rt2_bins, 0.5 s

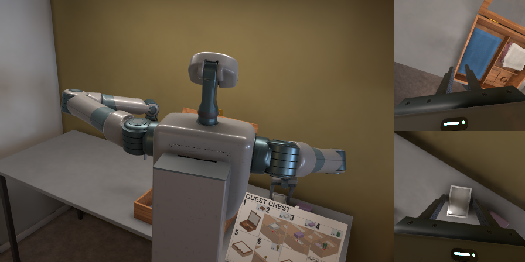R 735 -308 24, 26 3 -97, 13 -99 1, 86. L 497 354 272, 0 0 -100, 26 -97 0, 34. Base. Camera -937 -180 1064, 90 19 -39, 23 -97 6

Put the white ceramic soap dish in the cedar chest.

0 128 128 128 128 128 128 105 128 128 128 128 128 128 188 128 128 128
